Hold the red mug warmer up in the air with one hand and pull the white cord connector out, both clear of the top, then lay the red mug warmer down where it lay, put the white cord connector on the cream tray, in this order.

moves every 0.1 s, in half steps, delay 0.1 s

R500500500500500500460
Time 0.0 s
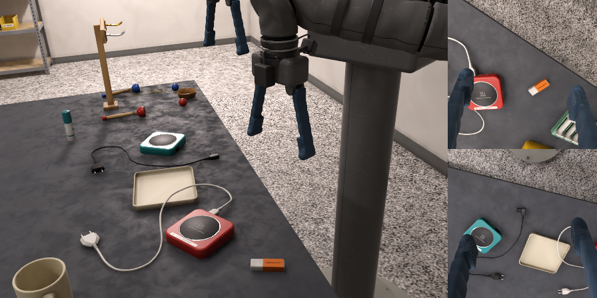C526 R497566530500600500560500420124e460522601 L520589437500600500560500420124e599540415

R498502496500502500460 L491504499500510500500
R497506490497506500460 L480510498500528500500
R493510483496512499460 L465518495499554502500
R488516475493520500460 L450524494497578500500
R484520467491528499469 L442528492496596502500e448560532
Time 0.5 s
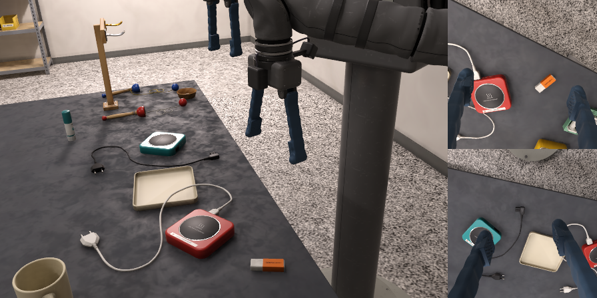C526 R496567528500600499557499418074e460523601 L517591437500600500546500411124e597541416

R483524461488536496500 L439530494496606502500e444566539
R481524457486542495500 L438530491496608502500e443568543
R479526456485544494500 L438530491494610501500e444564546
R478526455485546494500 L438532491494610501500e443560550
R477528452485546494500 L438534491494610501500e444558556
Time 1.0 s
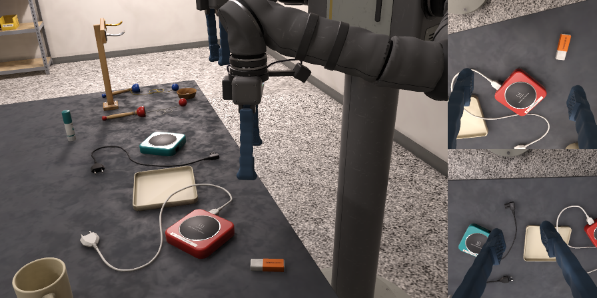C526 R493571520502600491535491407048e459528600 L505596435499600499478498403124e586553423

R479528453485546494500 L440534492493610500500e444554559
R479528453486546492500 L440534492493610500500e444550563
R479528453484546491500 L440534492493610500500
R479528453485546490500 L440536492493610500500
R477528452484546489500 L440538492493610500500
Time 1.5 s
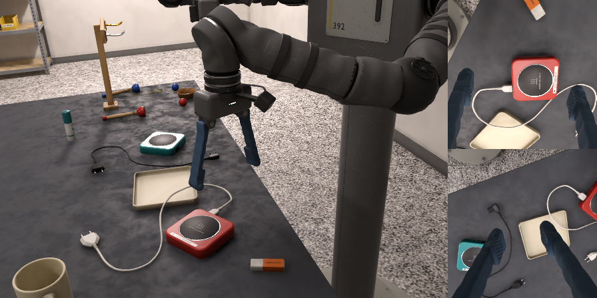C526 R489576511502598481504481402048e459535599 L493603433498600497418497443124e575563435

R479528453485546487500 L441540493491610499500
R479528453485546487500 L444540493491610499500
R479526453485544487500 L444542493491612499500
R481524457485542487500 L447546492490612500500
R483522461486536488500 L449550493490610500500
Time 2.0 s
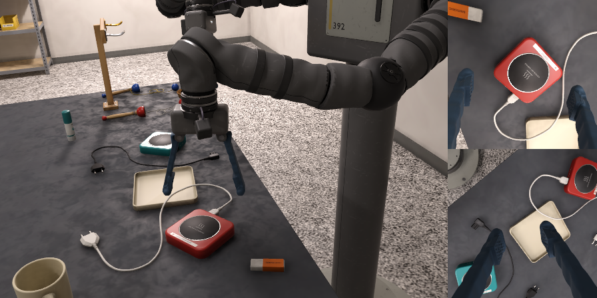C526 R485582502503596471472473408048e459543598 L482611432497600496401497514124e565565446

R486520468490530490500 L459556493490596500500
R488514475491524491500 L470562494493572500500
R491510481495516494500 L482554495494546501500
L491536496
hold
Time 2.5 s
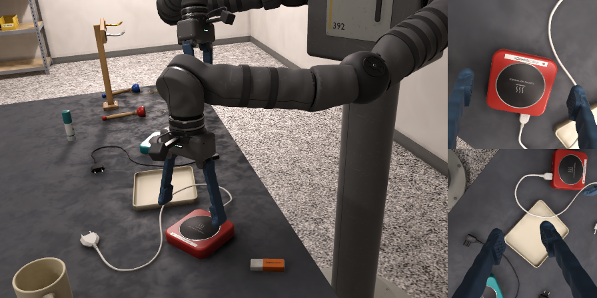C526 R482585497503594465454470416048e460548597 L476622431495600494422500562124e560563452

hold
hold
hold
L500502500
L502514501
L503528502
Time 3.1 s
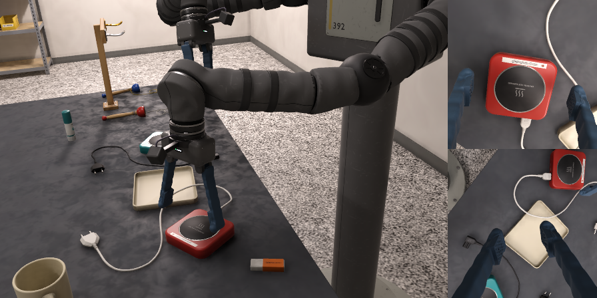C526 R482585496503593464454470417048e460549597 L475623431494600493423500564124e561564452

L507546505
L507558507
L507558507
L507552507
L505540506
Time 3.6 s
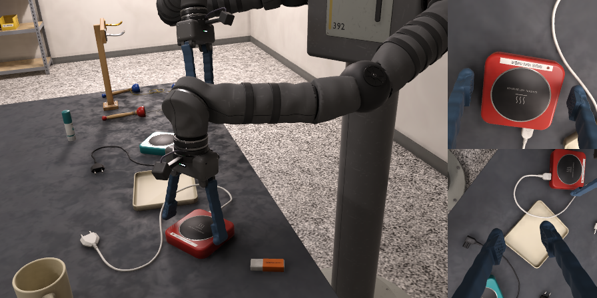C526 R482585496503593464454470417048e460549597 L476632432494600493423500564124e562568453

L504530505
hold
hold
hold
L502502501500500500474
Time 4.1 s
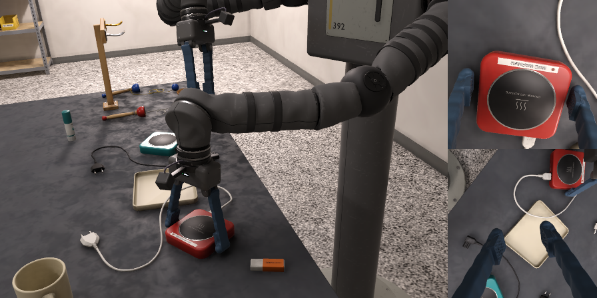C526 R482585496503593464454470417048e460549597 L477637433494600493423500564124e563571453

hold
hold
L500500500
hold
hold
hold
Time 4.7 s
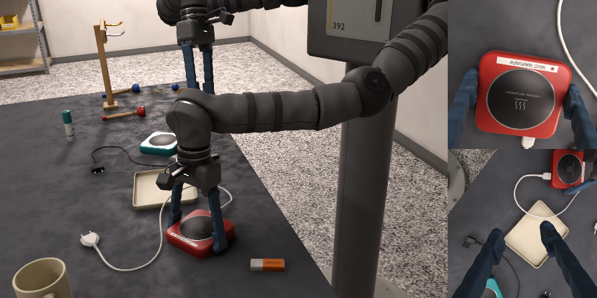C526 R482585497503593464454470417048e460549597 L477637433494600494423500564110e563571453

hold
R493510483495514494500 L500476500500494500500
R484522464490530486500 L500454500500484500500
R471538436483552476500 L500436500500464500500
R462550415478568465500 L501432498501446498500
R458558400474580457500e525598468 L501434498501432498500
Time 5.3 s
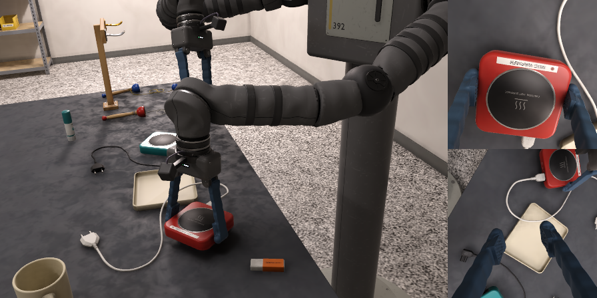C526 R479589491504591459438470427048e460552596 L477631433495600493417500555110e563570452

R458564393474586450500 L501436498501426498500
R460566389472586446500 L506438499501424498500
R467566389473582444500 L508440499500426500500
R478560402476566454500 L510446497498434499500
R490550420484546467500 L512458496498448499500
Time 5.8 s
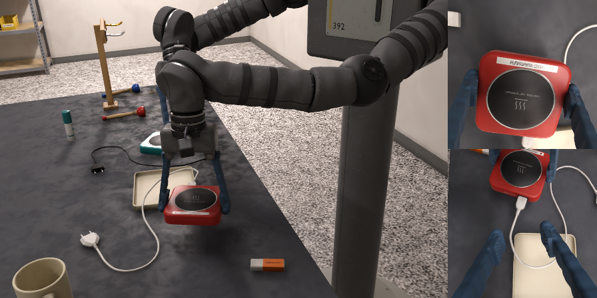C526 R472600470507581442404490475048e466571588 L478619432499600492400499510110e560565453

R495532448490526483500 L510472497498466499500
R499516470
R499506487497506498500
R501502496
hold
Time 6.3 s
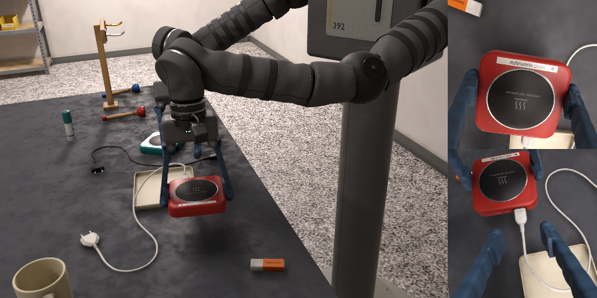C526 R471606461506577436400500491048e470580583 L479614432501600491400500491110e560564452

hold
R500510493
R501520484
R504534473
R504542466
R504542466
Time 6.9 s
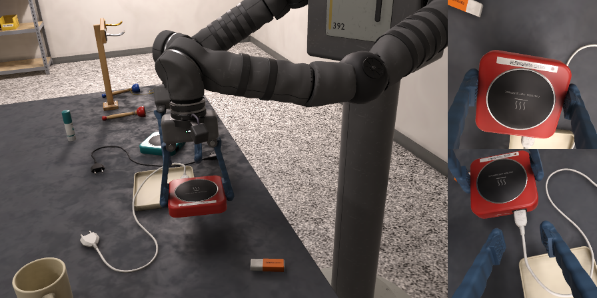C526 R471608459506577436400500491048e471581581 L479614432501600491400500491110e560564452

R505538469
R503528478
R504520483
R501512491
hold
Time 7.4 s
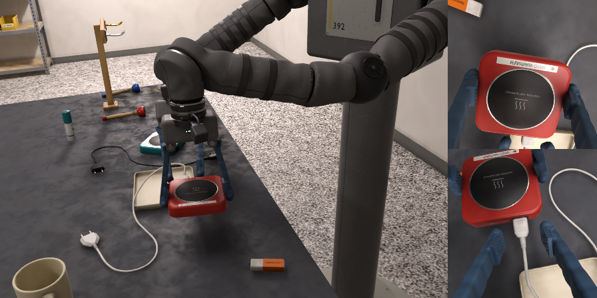C526 R472615454506577436400500491048e473584577 L479614432501600491400500491110e560564452

hold
R500500500498500499460
R500500500498498499460
R500500500500498500460
R498500499500500500500
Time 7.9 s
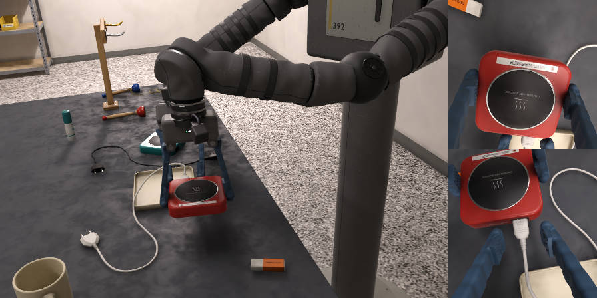C526 R472616453506576436400500491048e474585576 L479614432501600491400500491110e560564452

hold
hold
hold
hold
R500500500500500500471
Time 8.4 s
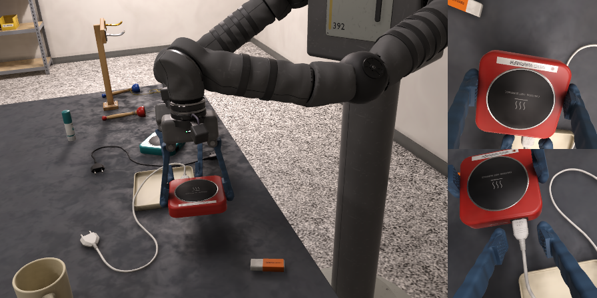C526 R472616453506576436400500491030e474585576 L479614432501600491400500491110e560564452

hold
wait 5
R500498507
R499498516
R498500523
R499500529 L502500497500500500500
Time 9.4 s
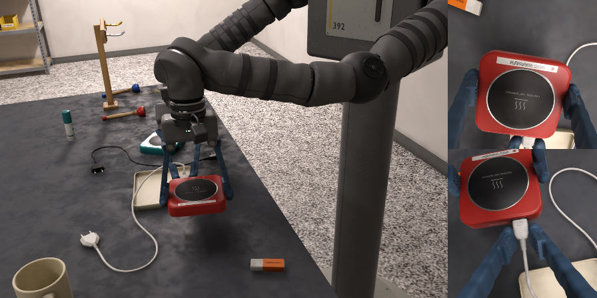C526 R472616454506576436400500491017e474585577 L479614433501600491400500491110e560564452

R498500538 L503500492
R496502548
R495502553e499504550
R496500548
R497500532
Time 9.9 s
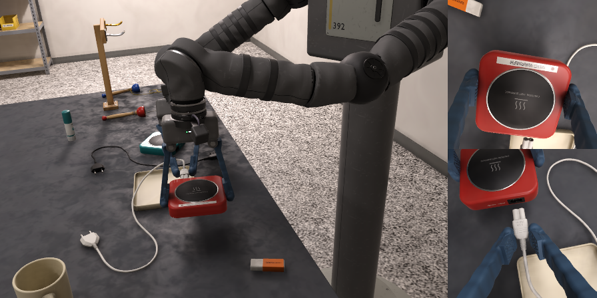C526 R471616461506576436400500491017e473585584 L480614432501600491400500491110e560564452

hold
R500500507
hold
hold
hold
R494500508505492503500 L496506502500510500500
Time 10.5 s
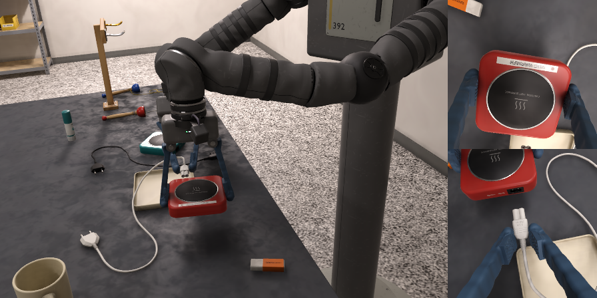C526 R471616464506576436400500491017e473585587 L480614432501600491400500491110e560564452

R486502517510484507500 L493514503500522500500
R473502532518470513500 L490526503501538498500
R465506544525460517500 L490536503503554500500
R456506552528450519500 L490544503502564501500
R454512556531446519500 L492548501502570501500
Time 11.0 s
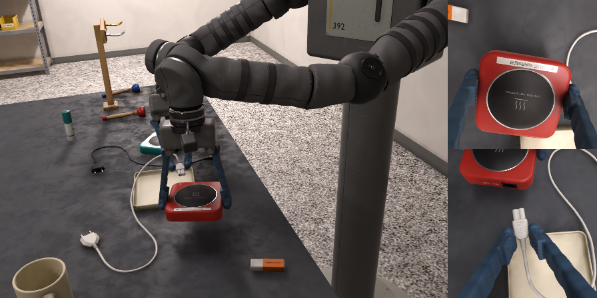C526 R467616469510582444403495476017e470580587 L478618433500600492401501512110e560564453

R453516557531442515500 L494548501500570503500
R453522557532440513500 L497550500499570502500
R455526557529440511500 L497556500499564502500
R458528553529442508500 L499562502499554502500
R464526545523450506500 L499558502500536500500
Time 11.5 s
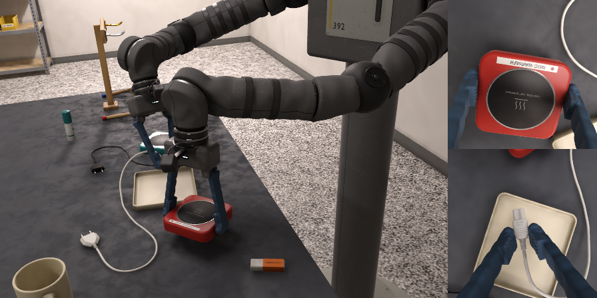C526 R458620480518593467420494440017e464567583 L477628433496600493416500555110e562569453

R472520534518460503500 L500546500
R482514522512474501500 L500530500
L500520500500502500514
L500512500
hold
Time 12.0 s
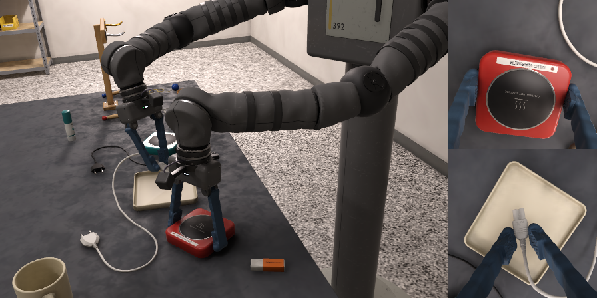C526 R454624485523596481436500424017e463561578 L477636433495600494423500564111e563571454

hold
hold
hold
R500514500 L500478500
R500528500 L500452500
R500546500 L500416500e504478476
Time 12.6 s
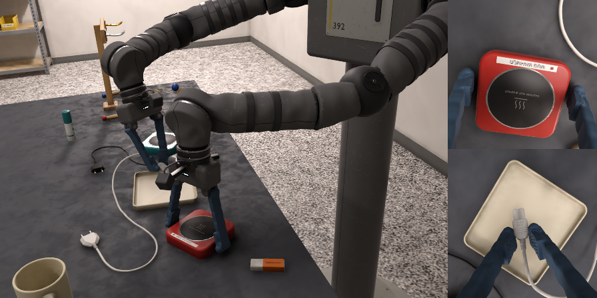C526 R454625486523596481436500423017e463561578 L477636433495600494423500564124e562571454

R500556500 L507392500
R500552500 L527380499
R500540500 L553382498
R500526500 L570408498
R500516500499500502525 L571438496
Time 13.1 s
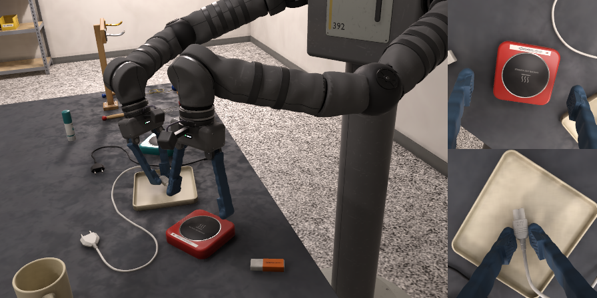C526 R454634486523596482436501423017e464565577 L481615433494600493423500564124e565568448

L553468498
L530486499
hold
hold
L503500500
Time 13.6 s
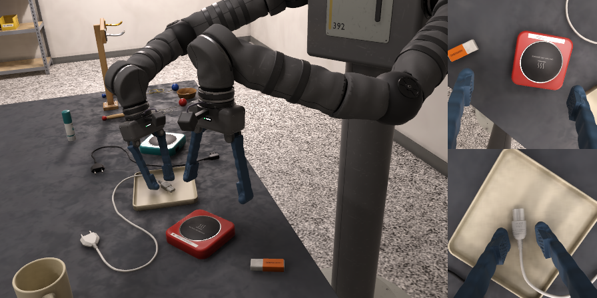C526 R454635486522596481436500423042e464566577 L489609433494600493423500564124e572571441

L503500500500500500500
hold
hold
hold
hold
R500480500e500498500
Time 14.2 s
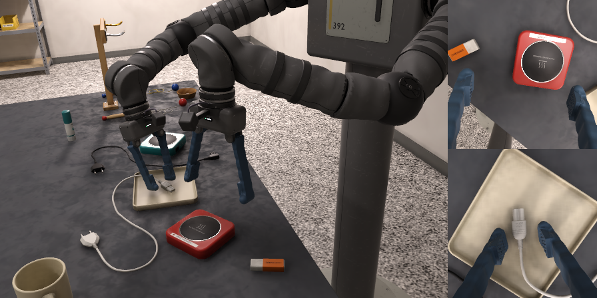C526 R454635486522596481436500423042e464566577 L490609433494600493423500564124e573571441

R500458500
R500424500
R500400503
R502382514
R508382527
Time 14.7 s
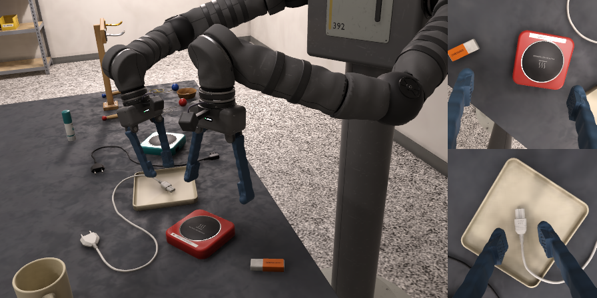C526 R454624486522596481436499423042e463563578 L490609433494600493423500564124e573571441

R511402540
R512430542
R509460533
hold
hold
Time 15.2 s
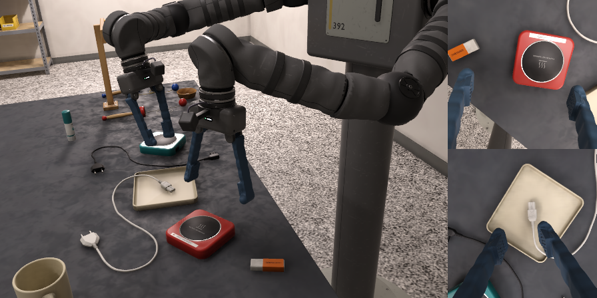C526 R455608492522596481436499423042e460554585 L490609433494600493423500564124e573571441

R500498503
hold
hold
hold
hold
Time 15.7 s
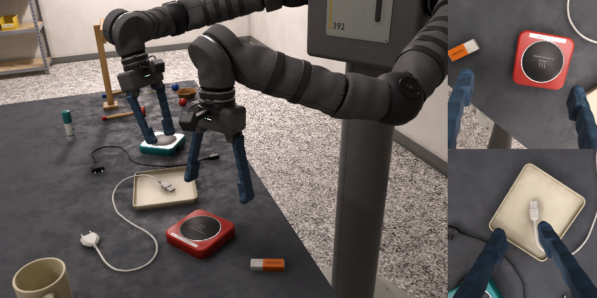C526 R456607493522596481436500423042e460554586 L490609433494600493423500564124e573571441

hold
hold
hold
hold
hold
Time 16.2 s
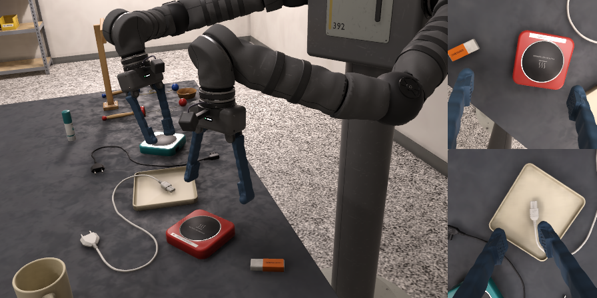C526 R456607493522596481436500423042e460554586 L490609433494600493423500564124e573571441

done
